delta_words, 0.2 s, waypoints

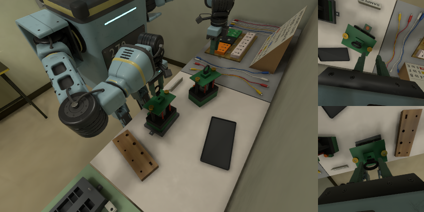R -56 489 523, 0 100 0, -64 0 -77, 41. L 223 449 734, 0 100 0, 59 0 80, 30. Base. Camera 731, -7 75 66, 100 10 0

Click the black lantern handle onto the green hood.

R right 1 down 14 away 7 ccw 3 close 10 L right 0
